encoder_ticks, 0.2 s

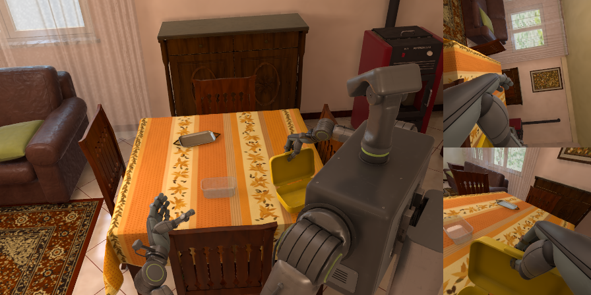R joints -3 54 109 39 -57 54, 560 -537 179, 21 29 -93, 87 -49 5, 0, tips 18 46 146, 24 63 149, 4 62 147, -14 60 144, -33 61 129. L joints 9 28 114 105 -47 59, 559 184 429, -9 -92 39, -94 21 27, 114, tips 16 32 135, 25 -144 135, 5 -144 136, -15 -145 132, -33 -139 110. Torso joints 920. Camera -134 777 1214, 54 -64 -55, -79 -61 -5
2013,2668,3290,2488,1401,2666,0,18,46,146,24,63,149,4,62,147,-14,60,144,-33,61,129,2150,2364,3342,3247,1516,2719,114,16,32,135,25,-144,135,5,-144,136,-15,-145,132,-33,-139,110,920

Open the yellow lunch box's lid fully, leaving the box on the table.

2012,2649,3272,2486,1412,2642,0,19,67,138,23,46,141,6,56,144,-14,55,141,-32,59,128,2150,2364,3341,3248,1516,2718,114,17,33,135,25,-144,135,5,-144,137,-15,-145,132,-34,-141,108,920
